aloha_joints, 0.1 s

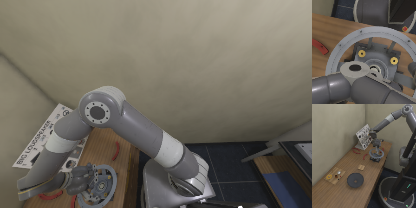R joints -49 46 44 102 -60 85 -95, 153 436 144, 5 -40 -92, -100 0 -5, 33, tips 0 30 122, 30 -53 60, 0 86 178, -30 -54 58. Torso joints 818. Base. Camera 16 141 865, 64 -13 -75, -20 -98 0
[-0.852, 0.802, 0.766, 1.785, -1.042, 1.492, -1.658, 0.22, 0.000, 0.030, 0.122, 0.030, -0.053, 0.060, 0.000, 0.086, 0.178, -0.030, -0.054, 0.058, 0.818, 0.000, 0.000, 0.000]

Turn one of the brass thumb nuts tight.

[-0.857, 0.840, 0.749, 1.813, -1.052, 1.423, -1.604, 0.22, 0.000, 0.030, 0.124, 0.030, -0.052, 0.060, 0.000, 0.087, 0.178, -0.030, -0.054, 0.058, 0.818, 0.000, 0.000, 0.000]
